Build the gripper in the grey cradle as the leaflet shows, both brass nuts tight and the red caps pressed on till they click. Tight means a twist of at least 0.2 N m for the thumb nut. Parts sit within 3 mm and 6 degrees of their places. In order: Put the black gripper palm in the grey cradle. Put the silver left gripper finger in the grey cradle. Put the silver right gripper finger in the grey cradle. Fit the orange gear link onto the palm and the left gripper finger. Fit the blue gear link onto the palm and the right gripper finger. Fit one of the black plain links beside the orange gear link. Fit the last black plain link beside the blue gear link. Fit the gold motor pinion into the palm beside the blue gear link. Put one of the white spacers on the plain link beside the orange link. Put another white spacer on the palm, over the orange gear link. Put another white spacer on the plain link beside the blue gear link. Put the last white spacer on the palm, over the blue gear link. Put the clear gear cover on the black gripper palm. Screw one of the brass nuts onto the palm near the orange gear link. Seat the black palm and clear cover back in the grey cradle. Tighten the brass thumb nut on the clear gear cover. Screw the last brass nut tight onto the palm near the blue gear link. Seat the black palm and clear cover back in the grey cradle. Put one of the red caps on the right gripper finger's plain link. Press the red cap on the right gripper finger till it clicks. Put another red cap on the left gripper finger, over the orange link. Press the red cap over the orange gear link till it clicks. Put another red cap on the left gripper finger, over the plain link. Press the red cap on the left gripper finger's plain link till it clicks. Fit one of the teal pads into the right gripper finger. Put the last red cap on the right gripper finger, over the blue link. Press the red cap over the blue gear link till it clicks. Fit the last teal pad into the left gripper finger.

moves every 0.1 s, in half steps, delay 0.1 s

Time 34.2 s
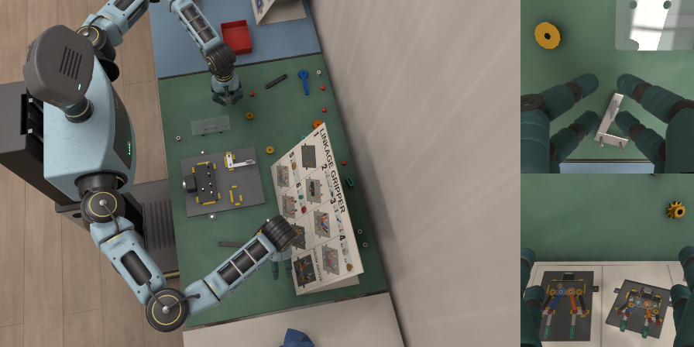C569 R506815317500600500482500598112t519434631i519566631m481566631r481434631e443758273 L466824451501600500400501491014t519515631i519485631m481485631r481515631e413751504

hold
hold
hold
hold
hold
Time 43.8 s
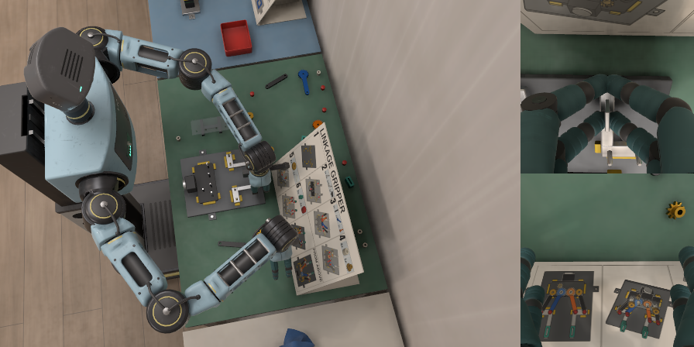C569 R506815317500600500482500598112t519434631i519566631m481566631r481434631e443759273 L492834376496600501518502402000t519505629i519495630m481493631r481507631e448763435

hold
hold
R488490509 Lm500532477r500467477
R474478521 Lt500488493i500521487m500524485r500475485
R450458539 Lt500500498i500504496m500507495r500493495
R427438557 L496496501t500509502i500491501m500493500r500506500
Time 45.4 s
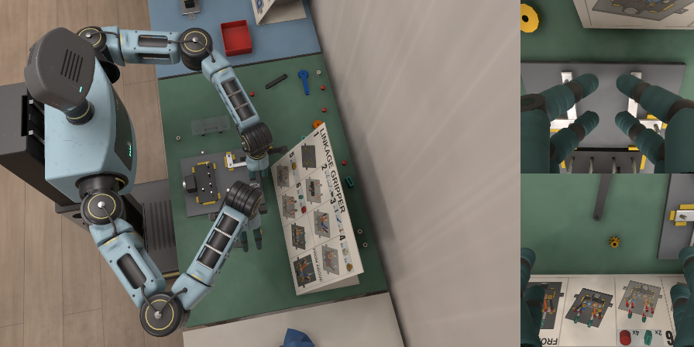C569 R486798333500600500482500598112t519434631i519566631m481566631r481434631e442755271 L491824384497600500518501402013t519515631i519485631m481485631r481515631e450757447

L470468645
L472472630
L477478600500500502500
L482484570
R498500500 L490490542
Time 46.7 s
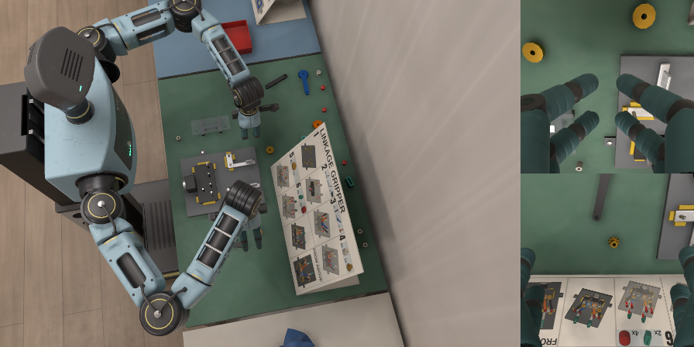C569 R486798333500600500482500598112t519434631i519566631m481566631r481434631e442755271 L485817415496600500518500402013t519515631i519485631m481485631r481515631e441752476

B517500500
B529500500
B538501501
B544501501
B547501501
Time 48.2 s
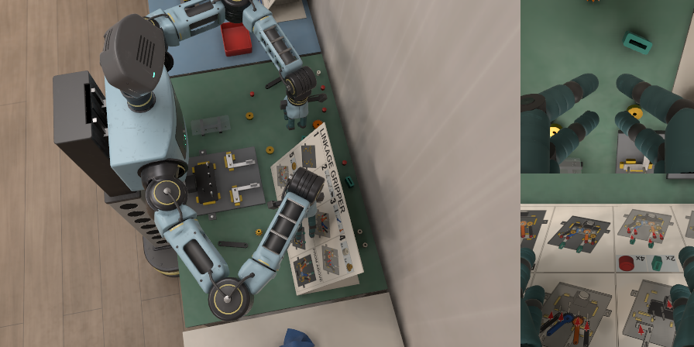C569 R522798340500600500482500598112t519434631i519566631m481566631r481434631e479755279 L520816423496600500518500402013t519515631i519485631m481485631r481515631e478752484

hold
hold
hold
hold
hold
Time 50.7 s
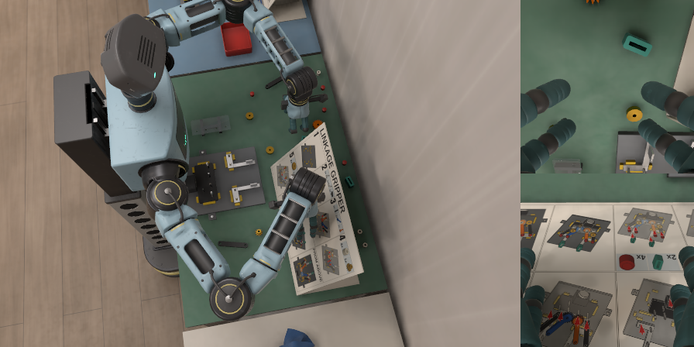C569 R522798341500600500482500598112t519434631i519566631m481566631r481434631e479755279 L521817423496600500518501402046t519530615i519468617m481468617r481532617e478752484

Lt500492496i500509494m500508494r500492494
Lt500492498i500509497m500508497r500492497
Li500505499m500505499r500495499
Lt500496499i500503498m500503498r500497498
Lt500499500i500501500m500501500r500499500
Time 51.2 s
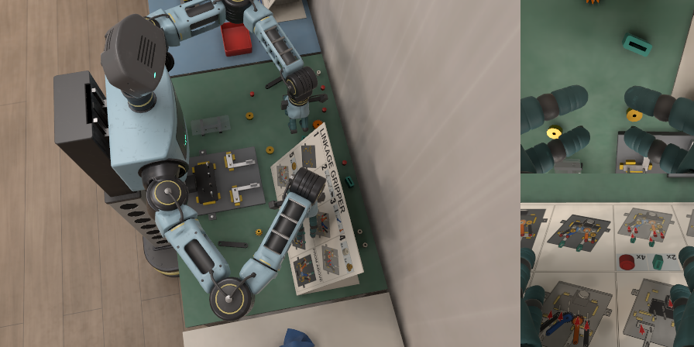C569 R522798341500600500482500598112t519434631i519566631m481566631r481434631e479755279 L521817423496600500518501402024t519519609i519479610m481479610r481521610e478752484

Lt500498499i500504498m500504498r500496498
Lt500500501i500501500m500501500r500499500
Li500501500m500502500r500498500
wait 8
L499500502500502500500
L500500502500504500500
L502502501500508500500
L506502501500514500500
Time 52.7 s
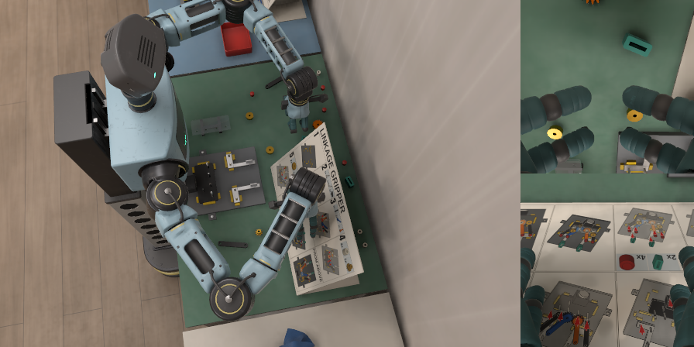C569 R522798341500600500482500598112t519434631i519566631m481566631r481434631e479755279 L521817423496600500518501402020t519518610i519482609m481482609r481518609e478752484

L510506500500522498500
L515508501500528498500
L518510500500536498500
L521510501500542498500
L525514500500548498500
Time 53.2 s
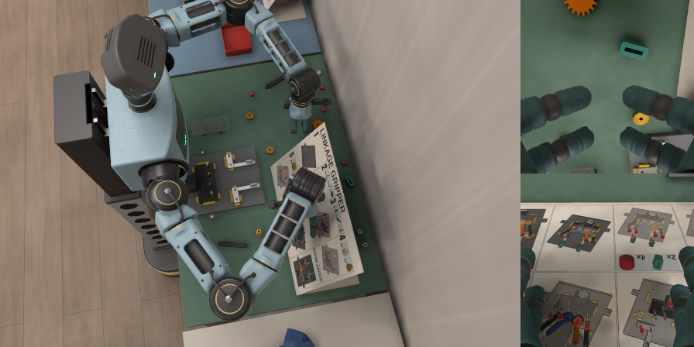C569 R522798341500600500482500598112t519434631i519566631m481566631r481434631e479755279 L523818423496600500505500400020t519518610i519482609m481482609r481518609e479753482

L529516501500550498500
L535518500500554498500
L537518501500554498500
L539518501500556498500
L539520501499554496500
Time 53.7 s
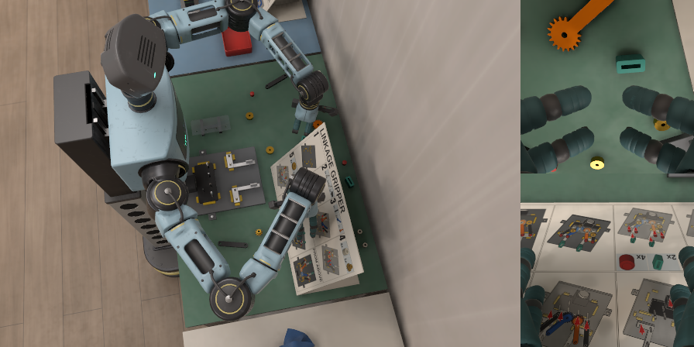C569 R522798341500600500482500598112t519434631i519566631m481566631r481434631e479755279 L529821422497600501472500404020t519518610i519482609m481482609r481518609e481755478

L541520500497554497500
L541520500497554497500
L539518501498556499500
L537518499500556498500
L533516500500554498500
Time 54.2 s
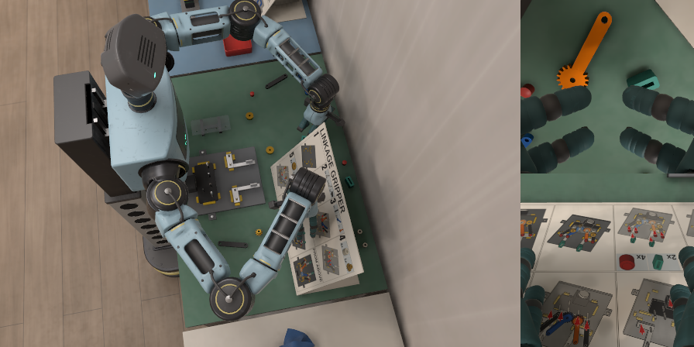C569 R522798341500600500482500598112t519434631i519566631m481566631r481434631e479755279 L538825422498600501439499421020t519518610i519482609m481482609r481518609e483757472

L529516501499550496500
L525512500497546497500
L521510501498540499500
L516510500498534499500
L513512501500528498500
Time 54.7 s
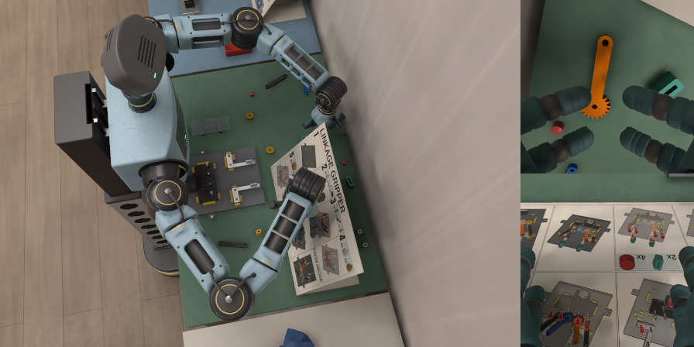C569 R522798341500600500482500598112t519434631i519566631m481566631r481434631e479755279 L545829422499600500414499450020t519518610i519482609m481482609r481518609e484759466

L508514500500520498500
L504514501500512498500
L502512501
L500510502500504500500
hold
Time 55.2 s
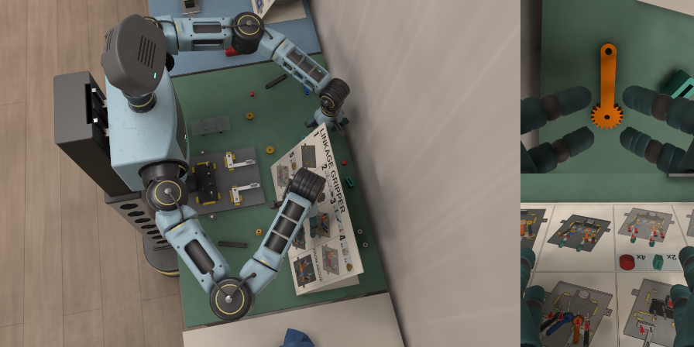C569 R522798341500600500482500598112t519434631i519566631m481566631r481434631e479755279 L547832422500600500408500462020t519518610i519482609m481482609r481518609e484761463

hold
hold
hold
L496508501500500498500
L496518499
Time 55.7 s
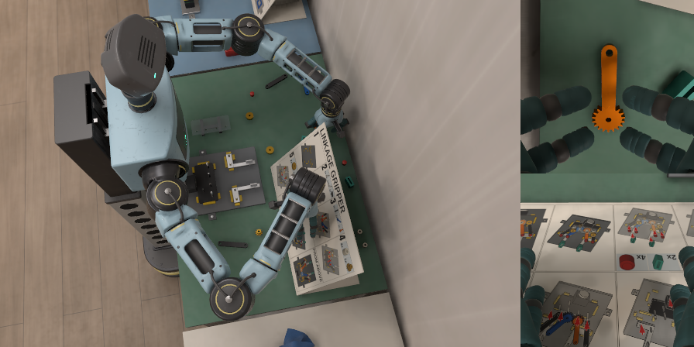C569 R522798341500600500482500598112t519434631i519566631m481566631r481434631e479755279 L548832422499600500407499463020t519518610i519482609m481482609r481518609e484761462

L496532499
L496540499
L496542499
L496538501
L496532501
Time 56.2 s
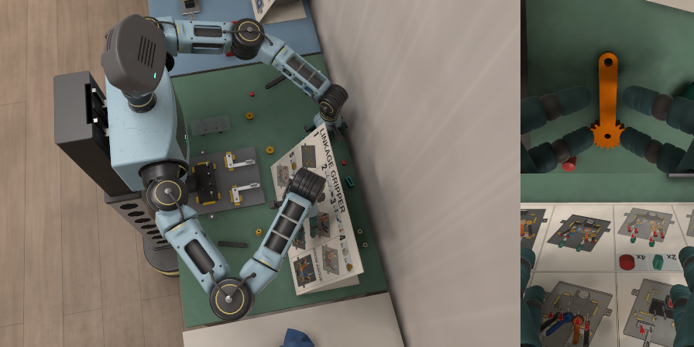C569 R522798341500600500482500598112t519434631i519566631m481566631r481434631e479755279 L547839421500600500407500463020t519518610i519482609m481482609r481518609e484764461

L496526501
L496518501
L496514501
hold
hold
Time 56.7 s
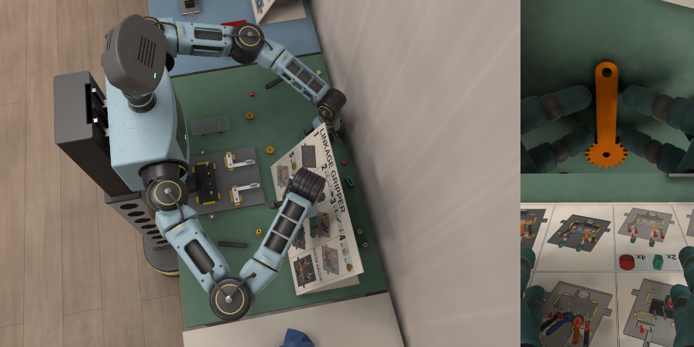C569 R522798341500600500482500598112t519434631i519566631m481566631r481434631e479755279 L547844421500600500407500463020t519518610i519482609m481482609r481518609e484767459

hold
hold
Lt500494499i500505500m500505500r500495500
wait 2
Lt500495500i500505500m500505500r500495500
Lt500501500i500499500m500499500r500498500
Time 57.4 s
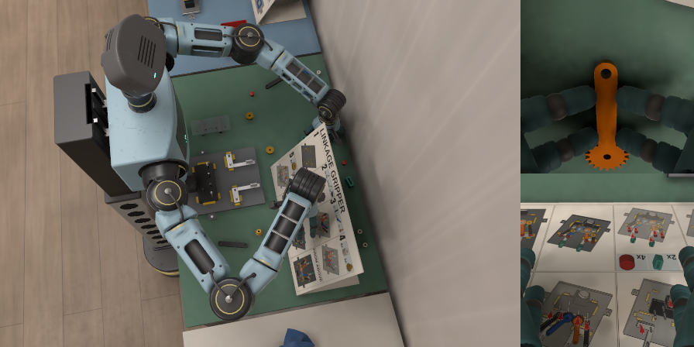C569 R522798341500600500482500598112t519434631i519566631m481566631r481434631e479755279 L547844421500600500407500463011t519513609i519485609m481486609r481514609e484767459

Lt500499499i500502499m500502499r500498499
L499500502t500498498i500504497m500504497r500497497
hold
hold
Li500502499r500498499
Lt500498500i500502500r500498500
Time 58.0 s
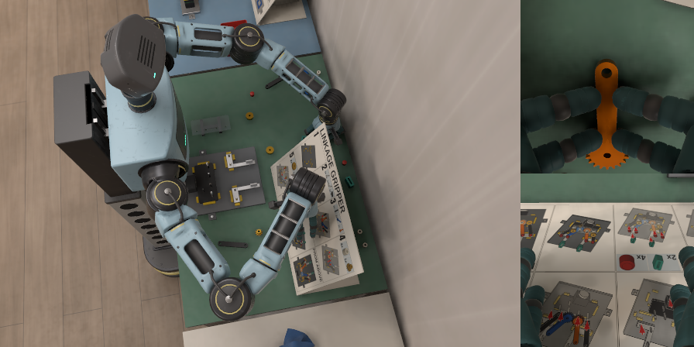C569 R522798341500600500482500598112t519434631i519566631m481566631r481434631e479755279 L547844421500600500407500463006t519511608i519489607m481489607r481511607e484767459

Lt500498499i500502499m500503499r500497499
Li500503499
L497500503t500497499i500504498m500504498r500496498
L497490503i500505498m500505498r500495498
L497474503t500497498
L498446500
L496420501500498498500
L490412502500496498500
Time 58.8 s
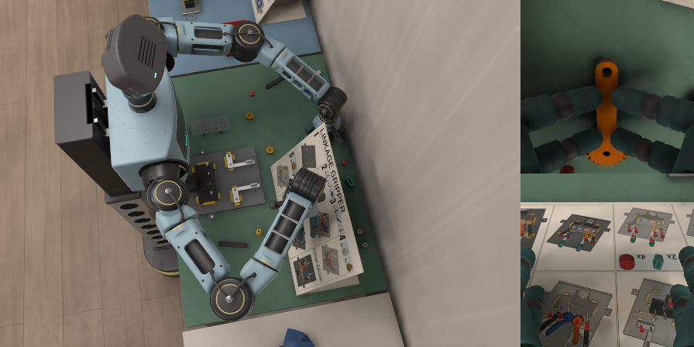C569 R523798341500600500482500598112t519434631i519566631m481566631r481434631e479755279 L547842421500600500407500463005t519510608i519489608m481489608r481510608e484765461

L481418505500490500500
L454440507500474502500
L426462508500454502500t500497498i500505496m500506495
L387482509500436502500
L355492505500424502500
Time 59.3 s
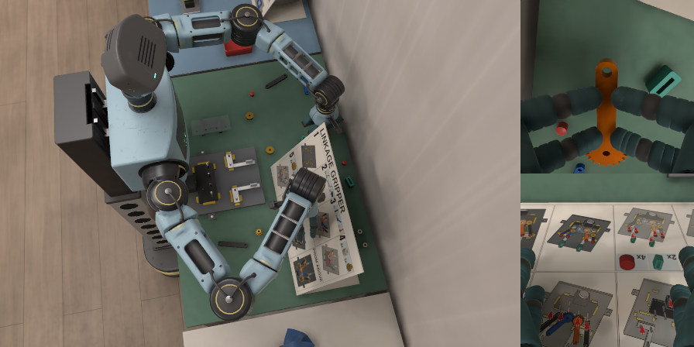C569 R522798341500600500482500598112t519434631i519566631m481566631r481434631e479755279 L542827422501600500412501452005t519510608i519489608m481489609r481510608e483758470

L332496494500416502500
L320498480499412502500
L318500464499412502500e476500543
L321500451499412502500e488500519
L328500435499412504500
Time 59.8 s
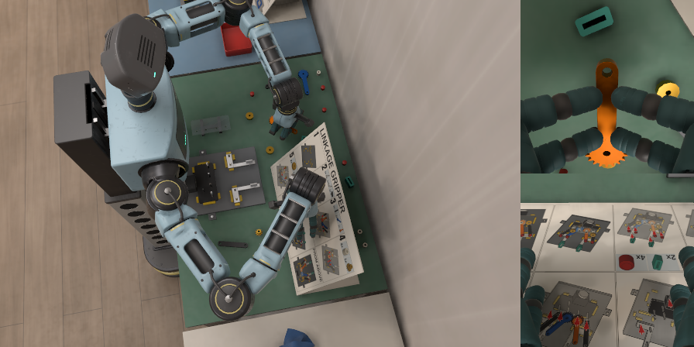C569 R522798341500600500482500598112t519434631i519566631m481566631r481434631e479755279 L511826420502600500451501413005t519510608i519489608m481489608r481510608e476756486

L333500421499412504500
L338500408499410504500
L346500402500412502500
L362504400499414502500
L383508407499420502500
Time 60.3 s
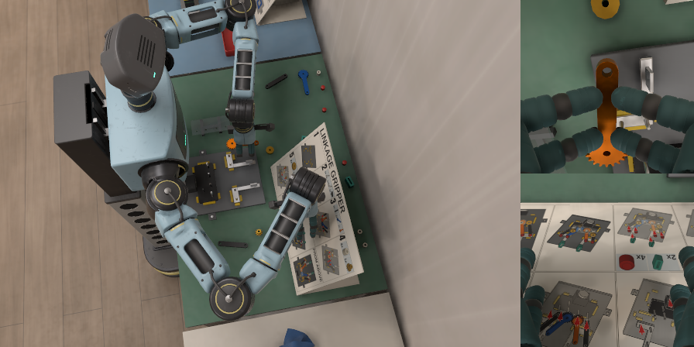C569 R522798341500600500482500598112t519434631i519566631m481566631r481434631e479755279 L479826404501600501509501400005t519510608i519489608m481489608r481510609e479760479

L412516425499434502500
L438522447498452500500r500495496
L464520470498470500500
hold
hold
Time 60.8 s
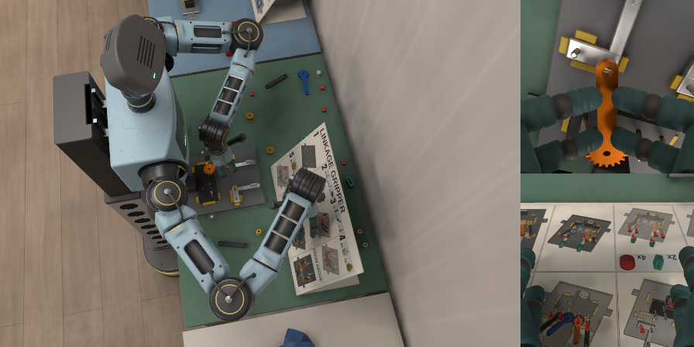C569 R522798340500600500482500598112t519434631i519566631m481566631r481434631e479755279 L463829390500600501549501413005t519510608i519489608m481489608r481510609e483767463

hold
hold
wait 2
L498504500498502499500t500497499i500504498r500495495
L498506500495502497500
L498508500
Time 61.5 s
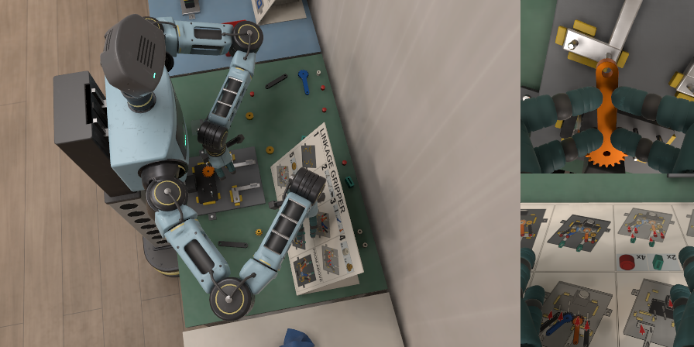C569 R522798341500600500482500598112t519434631i519566631m481566631r481434631e479755279 L462830389500600500551500414005t519510608i519489608m481489608r481511609e483768462

L496508501
L498508500
L498508500
L498506500
hold
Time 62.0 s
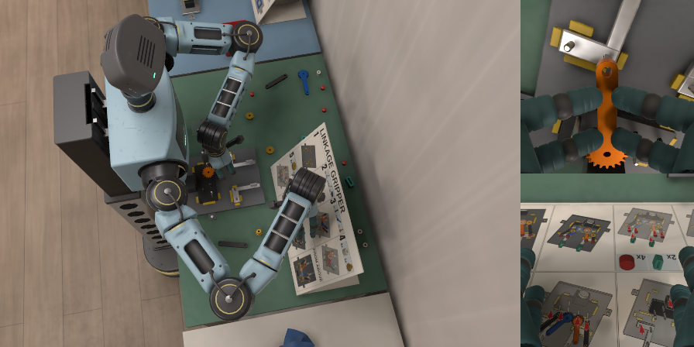C569 R522798341500600500482500598112t519434631i519566631m481566631r481434631e479755279 L462832389501600498551498414005t519510609i519489608m481489608r481511608e483769463

L497502503
hold
hold
L498500500
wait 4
L499502502500502498500
L499506502501502494500
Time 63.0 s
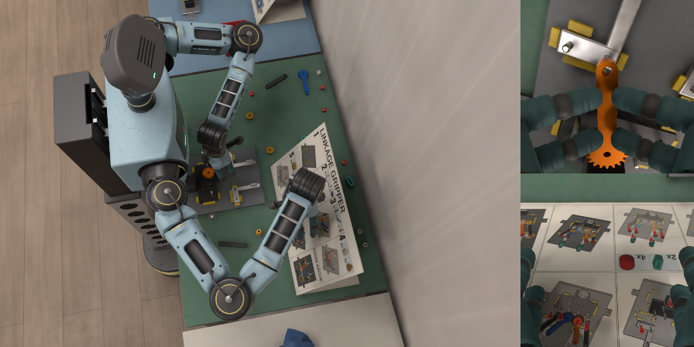C569 R522798341500600500482500598112t519434631i519566631m481566631r481434631e479755279 L462832389501600498551498414005t519510609i519489608m481489608r481511608e482769463

L499508502
L498508500
L496508501
L498508500
hold
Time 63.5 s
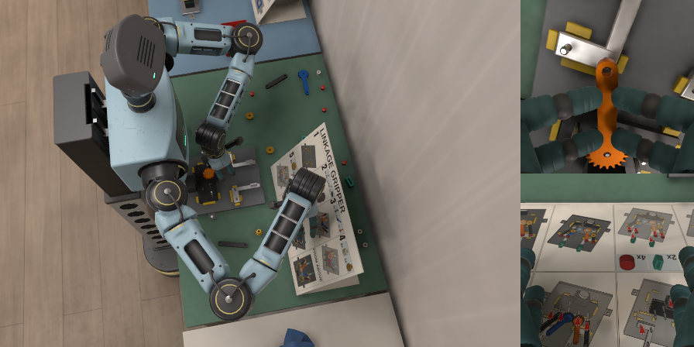C569 R522798341500600500482500598112t519434631i519566631m481566631r481434631e479755279 L462834389504600499550497413005t519510609i519489608m481489608r481511608e483769462

L499502502
Lt500497497i500504497m500505497
hold
hold
L498504500
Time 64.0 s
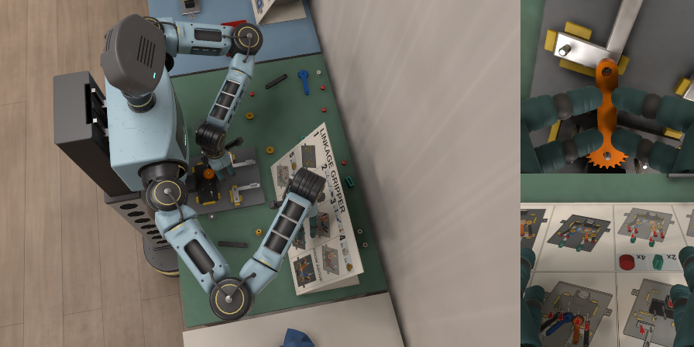C569 R522798341500600500482500598112t519434631i519566631m481566631r481434631e479755279 L462835389504600499550497413005t519510608i519489608m481489608r481511608e482770462

L499508502
L497508503
L497508503
L498508500
L498508500
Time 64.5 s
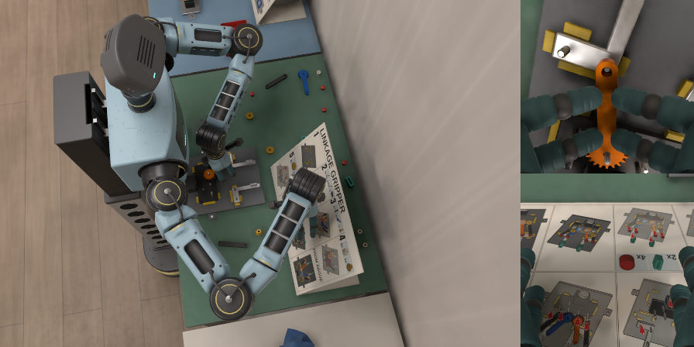C569 R522798341500600500482500598112t519434631i519566631m481566631r481434631e479755279 L462836389504600499550497413005t519510608i519489608m481489608r481511608e482770462

L498508500
L498506500500500500500
L498506500
L498506500
L499508502
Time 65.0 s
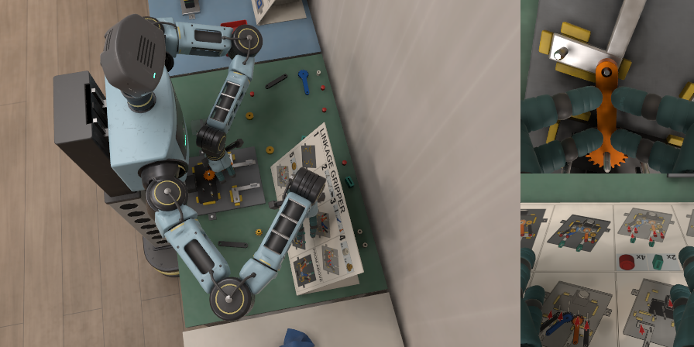C569 R522798341500600500482500598112t519434631i519566631m481566631r481434631e479755279 L462838389504600499550497413005t519510608i519489608m481489608r481511607e482771462

hold
L497504503
hold
hold
hold
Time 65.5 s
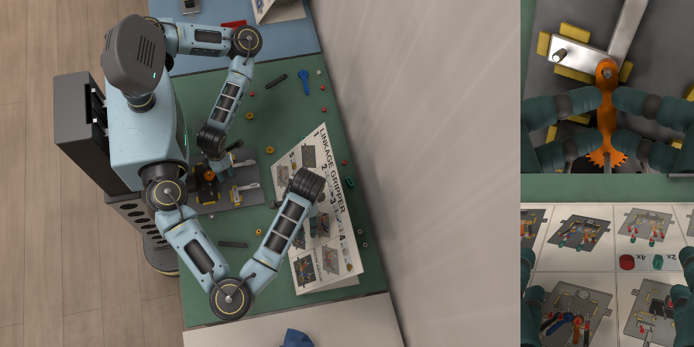C569 R522798341500600500482500598112t519434631i519566631m481566631r481434631e479755279 L462839389503600499550497413005t519510608i519489608m481489608r481511607e482771462

L498500500t500499499i500502498m500503498r500498499
Lt500500499i500500501m500500501r500499500
Lt500502500i500498500m500498500r500502500
Lt500503500i500496500m500496500r500503500
Lt500503501i500497500m500497500
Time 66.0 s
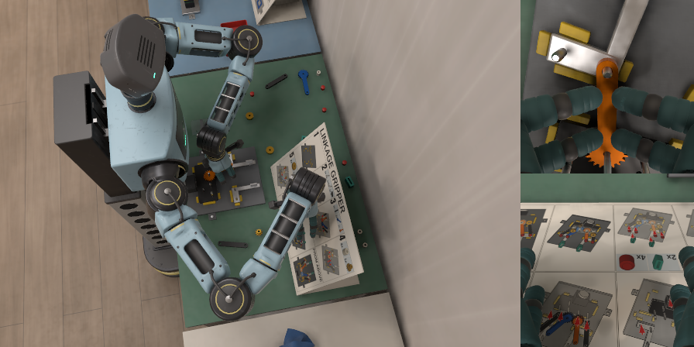C569 R522798341500600500482500598112t519434631i519566631m481566631r481434631e479755279 L462839389503600499550497413006t519511608i519489609m481489608r481511608e482772462

Lt500503501
Lm500499501r500502501
Li500499501
L499492502
L499482502m500499500
L499468502
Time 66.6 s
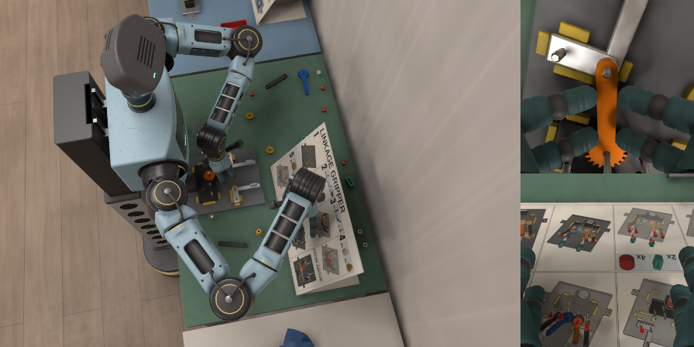C569 R522798341500600500482500598112t519434631i519566631m481566631r481434631e479755279 L462839389504600499550497413013t519515609i519486609m481486609r481514608e482771462

L501456504500504500500
L510456516500514500500
L527470537502530500500
L551484564500548502500
L578494592500566502500
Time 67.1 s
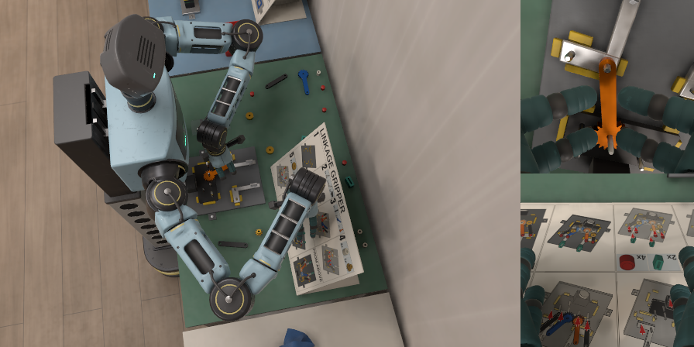C569 R522798340500600500482500598112t519434631i519566631m481566631r481434631e479755279 L464832391503600499544497410013t519515609i519485609m481485609r481515609e483767465

L596498616500578502500
L610498630502584500500
L616498636502588500500
L619498640502590500500
L619498642502590500500
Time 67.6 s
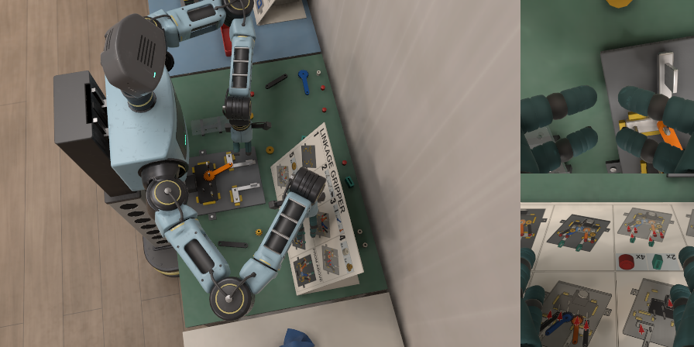C569 R522798341500600500482500598112t519434631i519566631m481566631r481434631e479755279 L480831410501600498501498400013t519515609i519485609m481485609r481515609e475758487

L619498642502590500500
L619498642502590500500
L617498642502590500500
L619498642502590500500
L619498642501590498500
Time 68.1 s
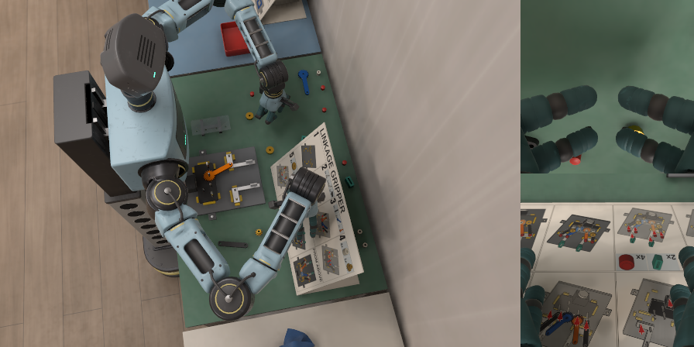C569 R522798341500600500482500598112t519434631i519566631m481566631r481434631e479755279 L507831440499600498438498421013t519515609i519485609m481485609r481515609e465753501

L614498637501588498500
L605498625503586497500
L585502603503576497500
L561506574503560497500
L538508546501540498500
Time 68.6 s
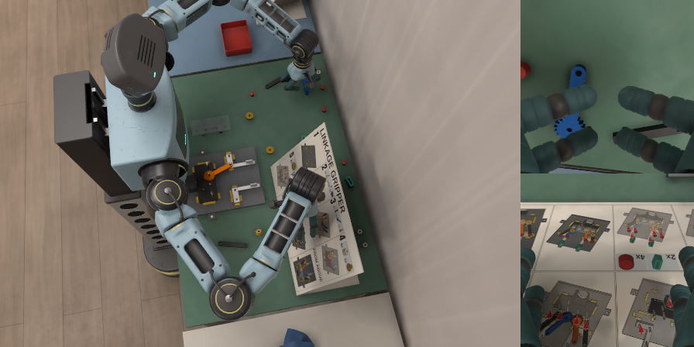C569 R522798341500600500482500598112t519434631i519566631m481566631r481434631e479755279 L527831464499600499407499464013t519515609i519485609m481485609r481515609e464754501

L520506522501522498500
hold
hold
L498500500
hold
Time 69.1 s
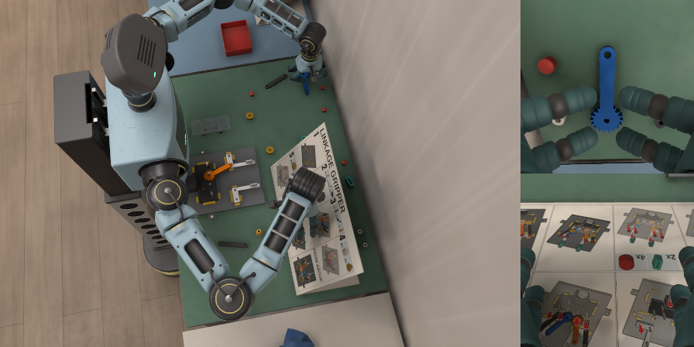C569 R522798341500600500482500598112t519434631i519566631m481566631r481434631e479755279 L534832472500600500401500486013t519515609i519485609m481485609r481515609e466755499

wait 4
L498500499
hold
hold
L498508500t500503500i500497500m500497500r500503500
L498518500
L498532500
L498542500
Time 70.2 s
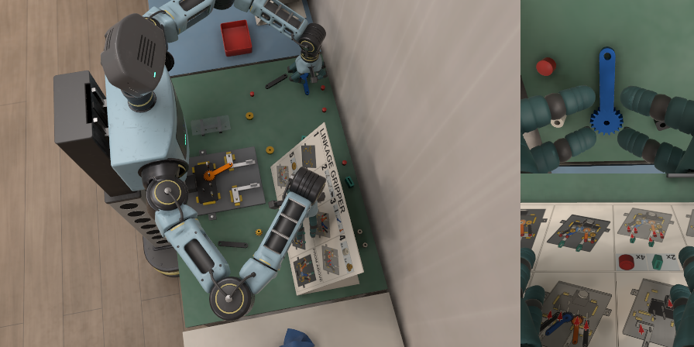C569 R522798341500600500482500598112t519434631i519566631m481566631r481434631e479755279 L534833472500600500401500486017t519517609i519483609m481483609r481517609e466755499

L498544500
L498540500e511512487
L498532500e508510490
L498524500
L498518500
